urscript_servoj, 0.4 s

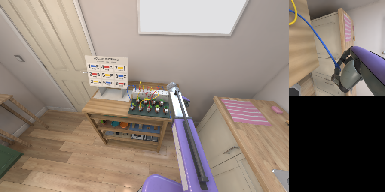R joints -16 91 190 -44 -108 53, 656 47 1029, -54 -26 -80, 53 -85 -8, 0, tips 18 39 103, 19 62 104, 7 32 71, -8 28 65, -17 31 56. Torso joints 700. Base. Head 18 43. Camera 36 198 1686, 70 23 -68, 31 -95 0
servoj([-0.2806, 1.5814, 0.190, -0.7704, -1.8923, 0.9168])
rq_move(255)
set_thumb([0.018, 0.039, 0.103])
set_index([0.019, 0.062, 0.104])
set_middle([0.007, 0.032, 0.071])
set_ring([-0.008, 0.028, 0.065])
set_little([-0.017, 0.031, 0.056])
set_torso([0.700])
set_base([0.000, 0.000, 0.0000])
set_head([0.3201, 0.7437])

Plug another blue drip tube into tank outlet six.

servoj([-0.2623, 1.7751, 0.178, -0.5772, -1.8157, 0.7379])
set_thumb([0.021, 0.057, 0.090])
set_index([0.022, 0.045, 0.093])
set_ring([-0.008, 0.028, 0.064])
set_little([-0.016, 0.031, 0.056])
